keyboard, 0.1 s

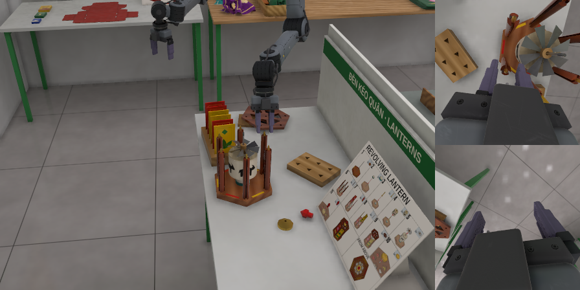R -272 812 2082, 0 100 0, -78 0 63, 94. L 156 856 1447, 1 94 -35, -100 0 -4, 35. Base. Camera 1080, -1 54 84, 100 2 0

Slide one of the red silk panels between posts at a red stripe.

L> a8 r3 w13 i1 e3 x6
